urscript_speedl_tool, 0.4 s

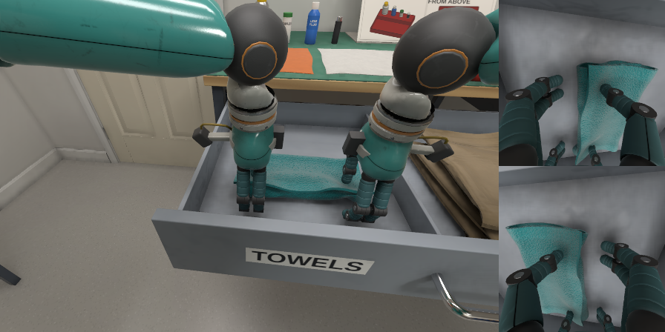R 176 286 265, 0 99 16, -10 16 -98, 56, tips 0 -37 146, 12 36 147, -12 36 147. L 8 286 283, 2 99 15, 9 -15 99, 55, tips 0 36 146, 12 -36 147, -12 -36 147. Base. Head 6 40. Camera 1040, 0 64 76, 100 0 0

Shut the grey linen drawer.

speedl(in_tool([0.000, 0.007, -0.003, -0.02, 0.00, 0.00]), a=5) # right
rq_move(142) # right
set_thumb([0.000, 0.000, 0.000]) # right
set_index([0.000, 0.000, 0.000]) # right
set_middle([0.000, 0.000, 0.000]) # right
speedl(in_tool([-0.001, -0.006, -0.001, 0.00, 0.00, 0.00]), a=5) # left
rq_move(144) # left
set_thumb([0.000, 0.000, 0.000]) # left
set_index([0.000, 0.000, 0.000]) # left
set_middle([0.000, 0.000, 0.000]) # left
set_base([0.000, 0.000, 0.000])
set_head([0.00, 0.00])
